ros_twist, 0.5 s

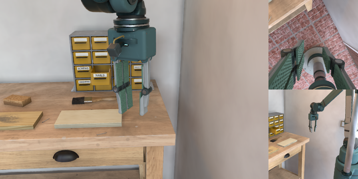R 588 -243 193, -1 -2 -100, -54 -84 2, 45. Camera -25 -220 480, 93 -3 -37, -4 -100 -1

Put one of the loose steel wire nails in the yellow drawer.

twist: {linear: {x: 0.161, y: 0.137, z: -0.114}, angular: {x: 0.01, y: -0.01, z: -0.61}}
gripper: {position: 0.045}
